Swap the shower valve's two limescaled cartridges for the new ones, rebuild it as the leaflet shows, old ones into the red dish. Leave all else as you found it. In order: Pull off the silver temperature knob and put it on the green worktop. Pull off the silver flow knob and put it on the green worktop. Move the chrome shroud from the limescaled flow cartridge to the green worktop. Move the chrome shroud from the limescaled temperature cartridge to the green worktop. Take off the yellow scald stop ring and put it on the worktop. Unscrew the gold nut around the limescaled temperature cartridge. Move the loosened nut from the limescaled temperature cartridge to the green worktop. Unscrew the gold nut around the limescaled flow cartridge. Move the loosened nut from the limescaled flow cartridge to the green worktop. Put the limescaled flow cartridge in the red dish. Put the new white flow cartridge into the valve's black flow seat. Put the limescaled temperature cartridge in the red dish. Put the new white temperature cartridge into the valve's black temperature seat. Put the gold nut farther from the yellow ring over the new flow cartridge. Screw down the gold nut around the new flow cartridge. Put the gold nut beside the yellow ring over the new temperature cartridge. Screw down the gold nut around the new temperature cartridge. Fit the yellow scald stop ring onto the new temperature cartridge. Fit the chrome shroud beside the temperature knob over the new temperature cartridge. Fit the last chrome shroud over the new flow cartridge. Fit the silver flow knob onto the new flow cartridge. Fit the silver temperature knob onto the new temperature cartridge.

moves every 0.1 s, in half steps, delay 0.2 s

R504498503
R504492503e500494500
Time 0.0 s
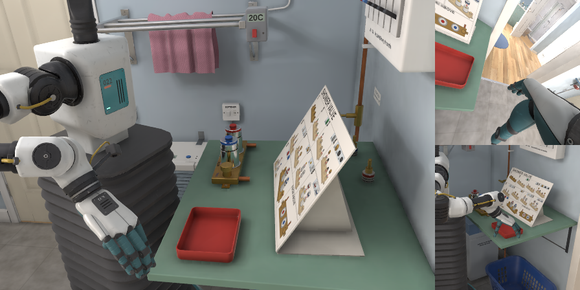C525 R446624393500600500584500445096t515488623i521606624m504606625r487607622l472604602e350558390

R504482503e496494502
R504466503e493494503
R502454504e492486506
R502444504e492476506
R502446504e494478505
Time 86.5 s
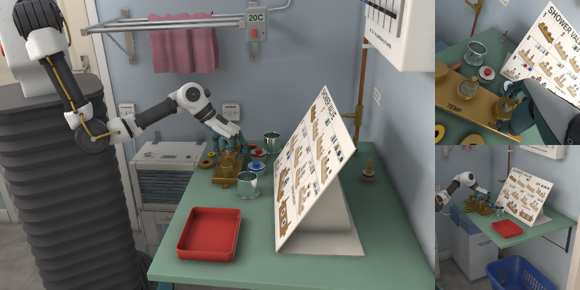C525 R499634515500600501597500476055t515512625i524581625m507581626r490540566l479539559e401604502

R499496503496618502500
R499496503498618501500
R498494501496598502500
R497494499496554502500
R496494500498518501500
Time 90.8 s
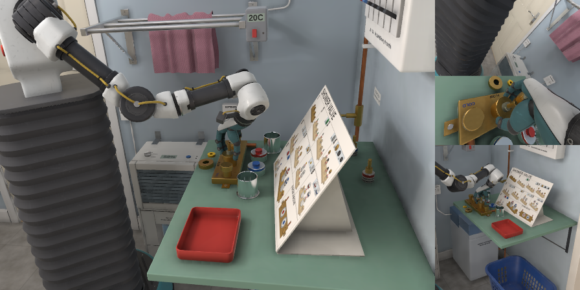C525 R500634515501600501439500579043t518517624i524576625m506575625r490543556l478541551e439581494

hold
Rt497518497i498491499m500492498
Rt499508499i499496500m500497499
R499496503498504501500t500499500i500501500m500501500
R499498503498514501500t500497500i500503500m500503500
R499498503498530501500t500496500i500505500m500505500
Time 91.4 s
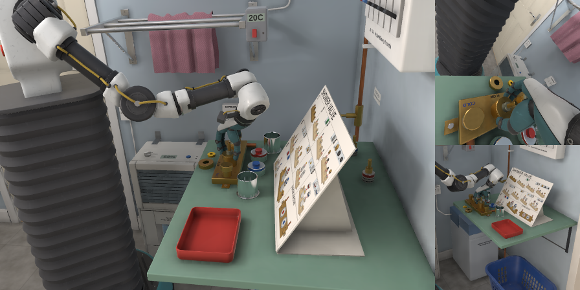C525 R500634515501600500439500579045t518516625i524576626m506576625r490543556l478541551e439581495

R496498500500562500500
R495496498500594500500t500498500i500502500
R494496496500612500500m500501500r500500501
R496496500501614502500t499500500r500497503l501498503
R495496503502612499500t498500500r500498506l501498505
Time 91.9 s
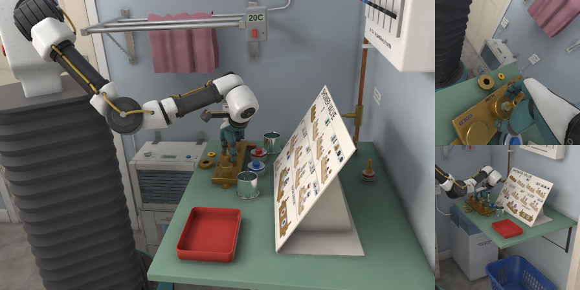C525 R500634516501600499474501597054t518512625i524581626m506581626r490543556l478541551e431586484

R497498504502608499500r500499504l500499504
R497498504501608497500r500500503l500500502
R499498503499608498500r500500502l500500502
R499498503499608498500
R501498502500610500500r500500502
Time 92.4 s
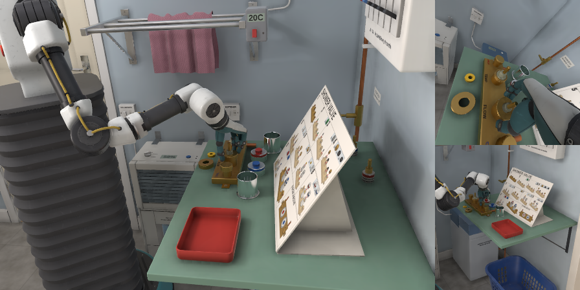C525 R499634515500600500571500570054t516512625i524581626m506581626r490540562l478540556e410593473

R500498500498612501500r500500502l500500502
R500498500497616499500r500500502
R499498503497618499500r500500502
R499498503498618501500l501500501
R498498501496618502500
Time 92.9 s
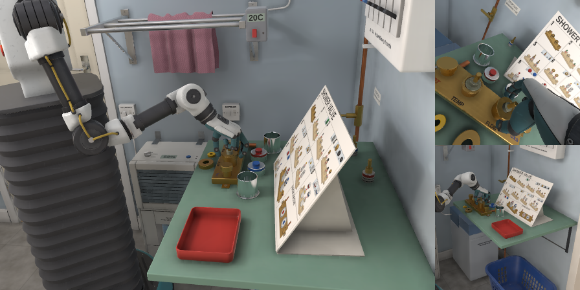C525 R500634515500600501598500481054t516512625i524581626m506581626r490540565l478539559e400604495

R498496501496620502500
R499496503496618502500
R499496503496618502500
R498494501496604502500
R496492500496564500500
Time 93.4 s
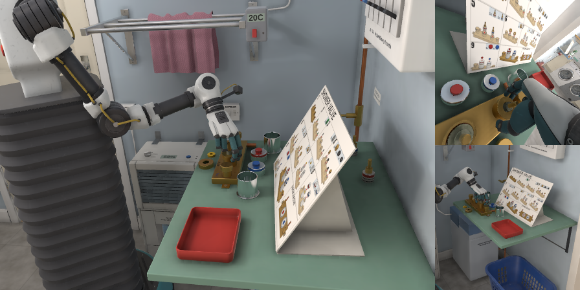C525 R500634516500600502535501406054t516512625i524581626m506581626r490540566l479539559e411600518

hold
hold
R496494502500500500500
Rt499502500i499497500m500497500
Rt499505500i499495500m500495500
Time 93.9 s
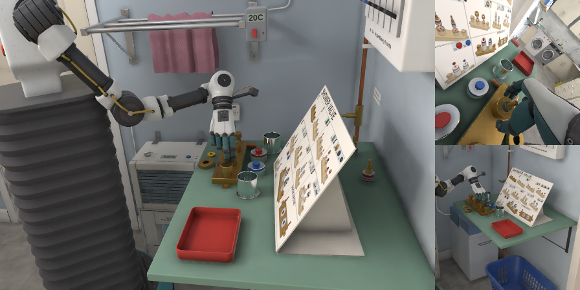C525 R499634515500600500497500400054t516512625i524581626m506581626r490540566l479539559e422593523

Ri500495500m500495500
Rt500504500i500499500m500499500
R498498501500498500500t500504500i500501500
R499496503500488500500t500502499i500498499m500498499
R498496501500472500500t501509498i500493499m500493498r500500498l500500499
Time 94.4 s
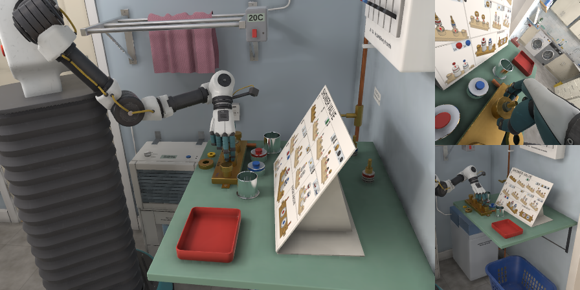C525 R500634515500600500497500400047t515516625i524578626m506579626r490540566l479539559e422593524

R498498501500442500500t501516497i499490499m500489497r500500497l500500497
R496498502502410499500t501519497i499489499m500488498l501500497
R496496502502390499500t501520497m500489498r500500497
R496496502500384500500t501519496r500500497l501501498
R498498501499382498500m500489497l500500498
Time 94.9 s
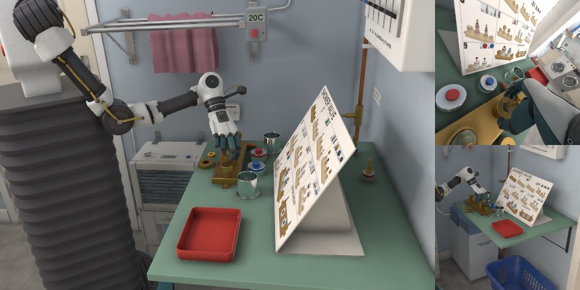C525 R500634515500600501543501410044t515518624i524576625m506577625r490540563l479539557e414598520

R498498501499382498500r500500497l500500498
R498498501502382499500t501520496l500500498
R498498501502382499500r500501497l500501498
R499498503502386499500
R501498502500388500500
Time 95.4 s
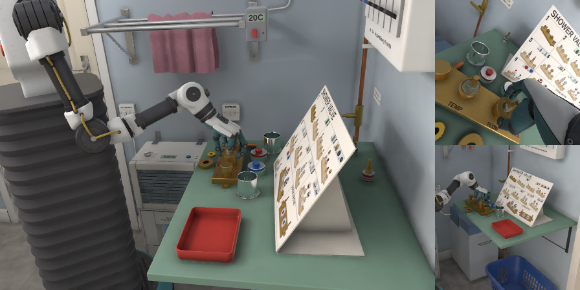C525 R499634515500600500600500490043t516517624i524576625m506576625r490540559l479540553e400604500

R501498502501392502500t500520496r500501499l500501499
R501498502503394501500
R501498502503394501500
R501498502503394501500r500501499l500501499
R501498502501392502500
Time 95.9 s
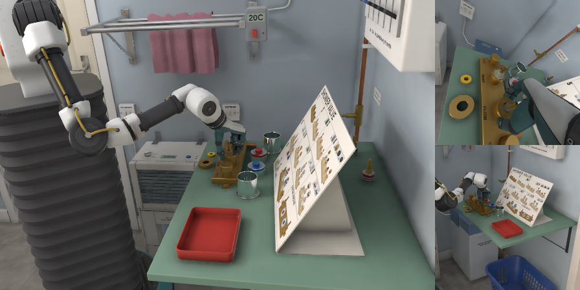C525 R499634515500600499565500576043t516517624i524575625m506576625r490542557l478541552e408595474

R501498502501388502500
R501498502501384502500
R501498502501384502500
R502498504501394502500t498520496m500491498r499501499
R500498504499432503500
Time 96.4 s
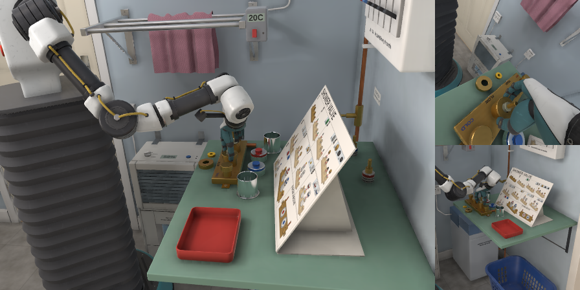C525 R499634515501600500475501597043t517517624i524576625m506576625r490542556l478542551e428587481

R498496505499472503500
hold
R499498503t496520496
R499498503500500500500
hold
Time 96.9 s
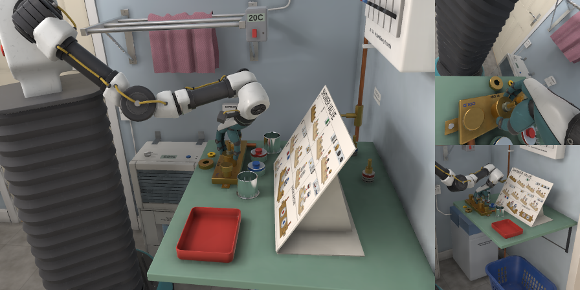C525 R500633515500600500439500579044t517517624i524576625m507576625r489543556l478542551e439581495

hold
Rt499510498i499495499m500495499
R500498504500506500500t501500500i500500501m500499500
R500498504500518500500t500498500i500502500m500502500
R499496503498536501500t500496500i500504500m500504500
R496498502499568503500i500504499m500505500
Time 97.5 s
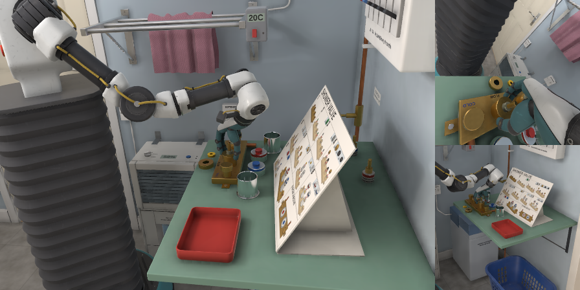C525 R500633515501600500440500580046t517516624i524577626m507577625r489543556l478542551e439581495

R496496500500598500500i500503500m500503500
R495496498502612499500r500499502l500499501
R494494501502614499500t499499500r500498504l501498503
R496496502502610499500l501497504
R497496504502608499500t499500500r500499506l501499503
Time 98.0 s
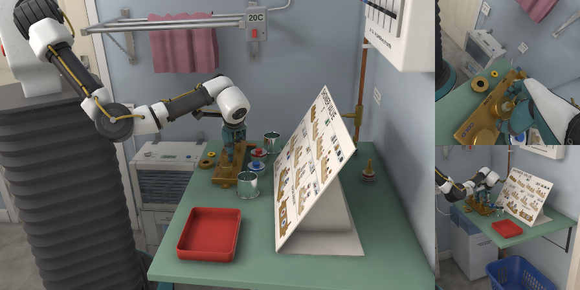C525 R500634515500600499508501600054t516512624i524581626m507581625r490542557l478542551e425588479

R499498503502606499500i499500500
R499498503500608500500r500499504l500500502
R499498503499610498500r500499503
R499498503499610498500r500500502l500500502
R499498503497614499500r500500502
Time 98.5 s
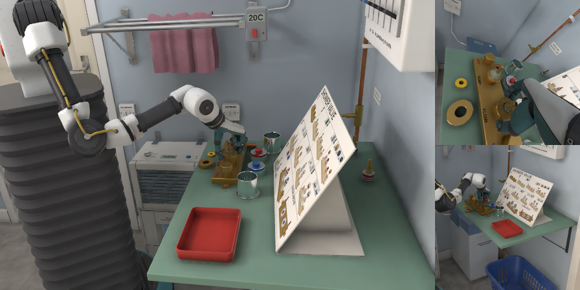C525 R500633515499600500585500553054t515512624i523581626m507581625r490540564l478540556e407596475

R500498500498616501500l501500502
R499498503498618501500
R499498503498618501500
R499498503496618502500l500499501
R500498500496620502500
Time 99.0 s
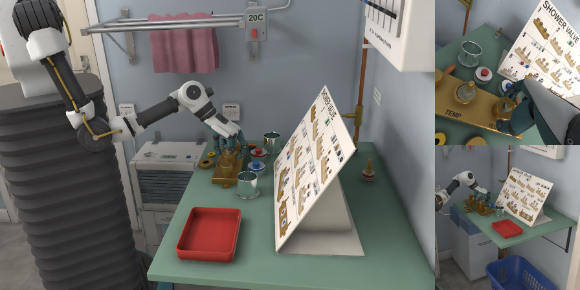C525 R499633515500600502591501458054t515512624i523581626m507581625r490540566l479540558e401604502

R499496503496620502500
R499494503498620501500
R498494501498596501500
R497494499496554502500
hold
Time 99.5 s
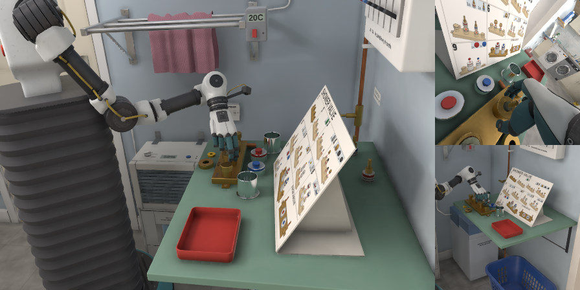C525 R500634516501600501512501401054t515512624i523581626m507581625r490540566l478539559e417597521

hold
R496494502500500500500
Rt500505500i500495500m500495500
hold
R498498501t500505500i500495500m500495500
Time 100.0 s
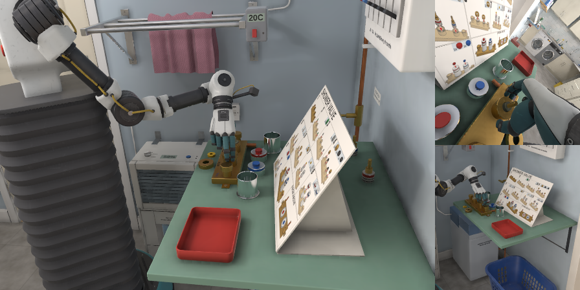C525 R500633515500600500497500400054t515512624i523581626m507581625r490540566l478539559e422593523

Rt500504500i500500499m499500500
R496498502500498500500t500505499i500497499m500497499r500500499
R496496502500484500500t501513498i500493499m500493498r500500497l501501498
R498496501500466500500t501520496i499489499m500489497
R498496501500436500500t501519497r500500497l501501497
R498496501502406499500i499489499m500489498r500500497
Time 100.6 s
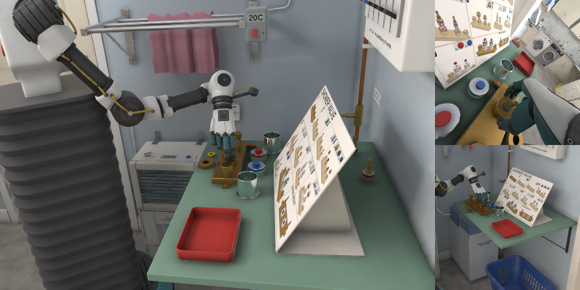C525 R500633515500600500499500400046t516517624i524578625m506578625r490540566l478539559e421594523

R496496502501388497500t501520496r500500497l500500498
R498498501499382498500r500500497l500500498
R498498501499384498500r500500497l500500498
R498498501500384500500
R498498501500384500500r500501497l500501498
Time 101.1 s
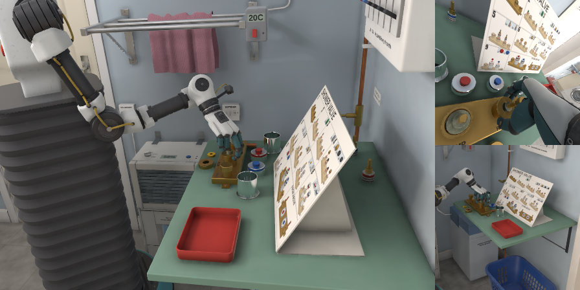C525 R500633515500600500572500430044t515517624i524576626m507577625r490540561l479540555e406602513

R499498503500384500500
R499498503500386500500
R501498502502390499500r500501499l500501498
R501498502503392501500
R501498502501394502500
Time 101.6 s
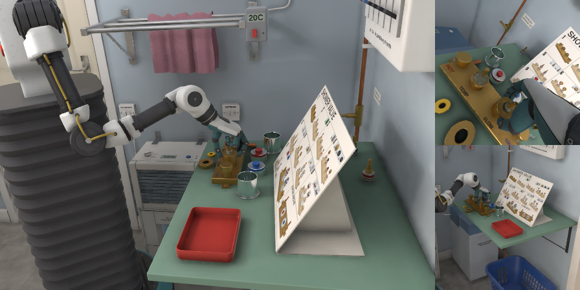C525 R499633515500600499597500524044t515517624i524576626m507576625r490541557l478541552e401602487

R501498502501394502500m500491497r500502499
R501498502501394502500
R501498502501392502500
R501498502501388502500
R501498502501384502500
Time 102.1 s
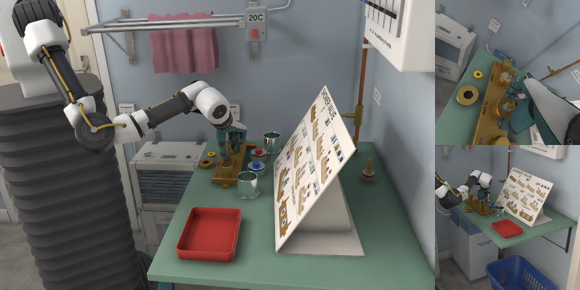C525 R499633515501600499538501592044t516516624i524575626m507576625r490543556l478542550e416591473

R501498502499384503500
R499498503499400503500
R497498504499438503500
hold
R496498502499496503500t497521496i499490498m499492498
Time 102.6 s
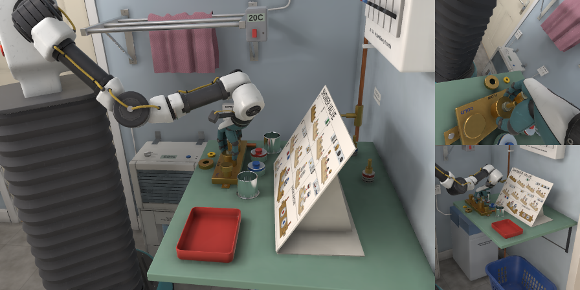C525 R500633515501600500447501585044t518517624i524576626m507576625r490543556l478542550e437582492

hold
Rt497519496i499491498m500493498
Rt499508499i500496500m500497500
R497496504498502501500t501499500i500501500m501500500
R497496504498514501500t501497500i500503500m500502500
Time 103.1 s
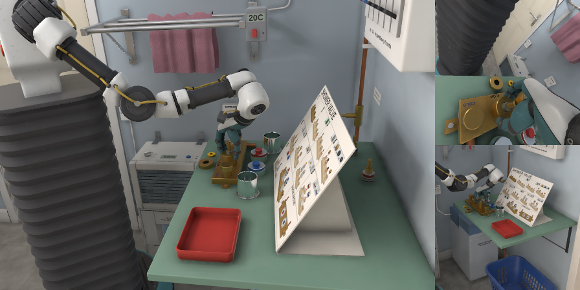C525 R500633515501600501438500579044t517517624i524576625m506576625r490543556l478542550e439581495

R499498503499530503500t501496500i500504500m500504500
R497498499501560502500
R496496500500590500500i500502500
R492496497500608500500t499499500r500499502l500499501
R494496501500614500500t498500500m500501500r500497503l501498505
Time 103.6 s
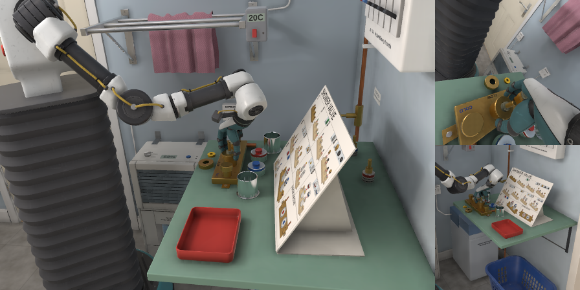C525 R500634516500600500456500590052t518512624i524580625m507580625r490543556l478542550e435583490

R496496502502610499500r500498506l500499504
R497496504502610499500t498500500r500499504l501498504
R499496503502608499500l501499504
R499498503500606500500r500500502l501499504
R499498503500608500500r500500502
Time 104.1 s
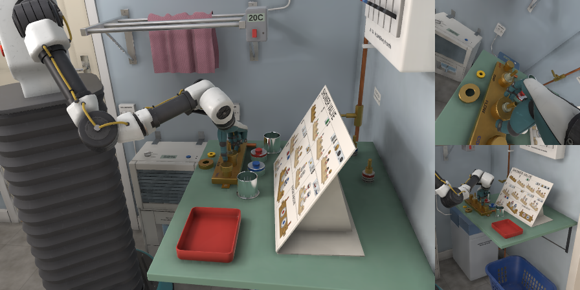C525 R500633515500600500548501588054t516512624i524581625m507581625r490541561l478540555e414591472

R498498501499610498500r500500502
R500498500497612499500r500500502l500500501
R500498500498616501500r500500502
R499498503498618501500r500500502
R499498503496618502500
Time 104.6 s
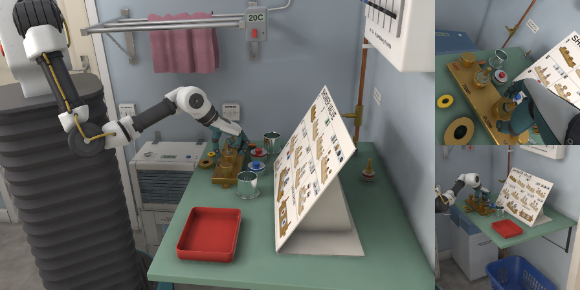C525 R499633515500600501599500513054t515512624i524581625m507581625r490540564l479539559e401602489

R499498503496618502500
R499498503496618500500
R498498501496620502500
R498496501498618501500
R498494501498610501500
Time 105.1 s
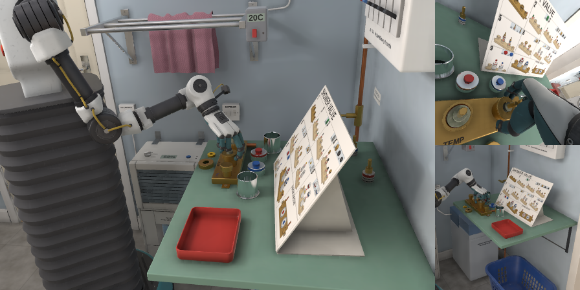C525 R500633515500600502571501430054t515512624i524581625m507581625r490540566l479539559e407602515

R496494502496570502500
hold
R496494500
hold
hold
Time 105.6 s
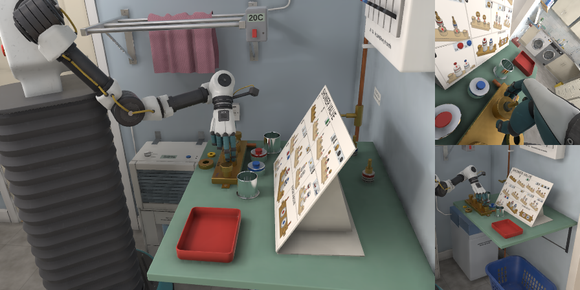C525 R500634516500600500497500400054t515512624i524581625m507581625r490540566l479539559e422593523

hold
Rt500505500i500495500m500495500
hold
Rt500505500i500495500m500495500
R496496502500496500500t500504500i499500500m500501500
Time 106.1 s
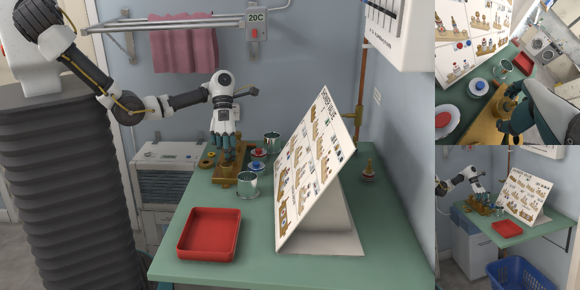C525 R500633515500600500497500400050t515514624i524579625m507579625r490540566l479539559e422593524

R497496504500484500500t500502500i499498500m500498500
R497496504500464500500t500510499i499494500m499494499r500500498l500501499
R498498501502432499500t501516497i499490498m499490497r500500497l501500497
R498498501502402499500t501519496i499489498m500489497l501500497
R496496502499386498500t501520496i499488498m500488497r500500497l501500497
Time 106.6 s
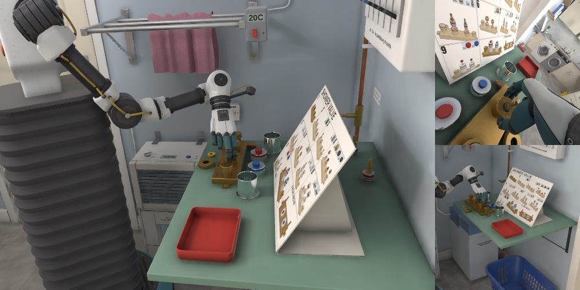C525 R500633515499600500514500401045t515518624i523577626m506578626r490540565l479539559e420595523

R496496502499384498500r500500497
R498496501499382498500l500500498
R498496501500384500500r500500497l500500498
R498498501500384500500
R498498501502384499500t500520496r500501497l500501498
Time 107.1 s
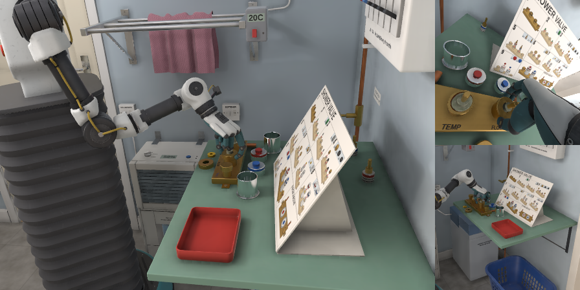C525 R500633515500600500591500457043t515518624i523576625m505576625r491540561l479539555e403604509

R498496501502388499500
R501498502502390499500
R501498502501392502500r499501499l500501499
R501498502501394502500
R501498502503394501500
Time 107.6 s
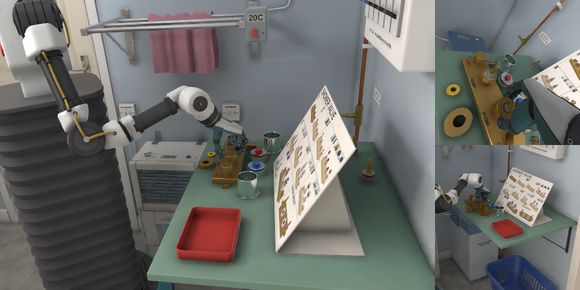C525 R499633515500600499585500552043t515517624i523575625m505576625r491541557l479540552e403599481

R501498502503394501500m501491498r500501499l500501499
R501498502501392502500
R501498502501388502500
R501498502501386502500
R501498502501384502500t498521496i499491499
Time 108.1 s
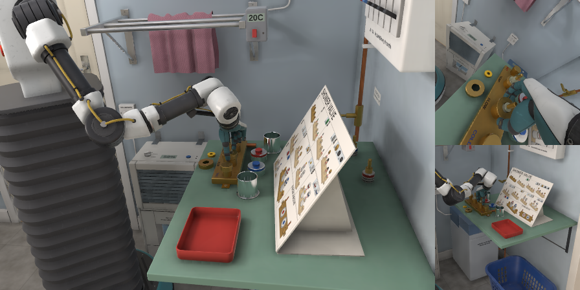C525 R499633515501600499518501598043t516517624i524575625m506576625r490542556l478542551e420589475

R501498502499402503500
R499496503499442503500
R499498503499480503500
R499498503
hold
